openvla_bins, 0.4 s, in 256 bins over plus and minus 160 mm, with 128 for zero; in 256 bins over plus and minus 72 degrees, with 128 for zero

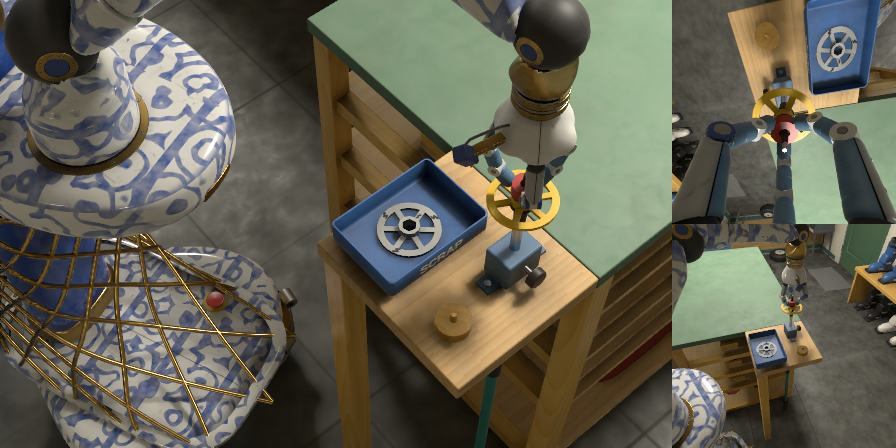R 219 -46 1211, 5 55 83, 2 -83 55, 24, tips 0 -19 145, 18 10 145, -18 10 146. Base. Camera 1169, -5 -56 -83

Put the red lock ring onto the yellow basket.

127 128 129 133 173 196 17 128 128 128 128 128 128 128 128 128 128 128 128
